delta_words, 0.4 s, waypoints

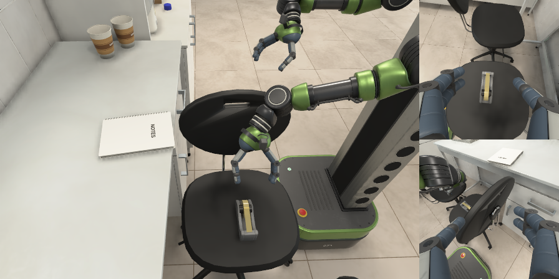R 206 473 796, -56 57 -60, -73 0 68, 86, tips 0 -52 146, 12 51 147, -12 51 147. L 137 641 429, 3 76 -64, -100 0 -5, 85, tips 0 52 146, 12 -51 147, -12 -51 147. Camera 1463, 0 74 67, 100 0 0

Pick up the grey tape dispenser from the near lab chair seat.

R down 102 tipaway 0 open 1t500500500i500500499m500500499 L down 102 open 1t500501500i500500500m500500500
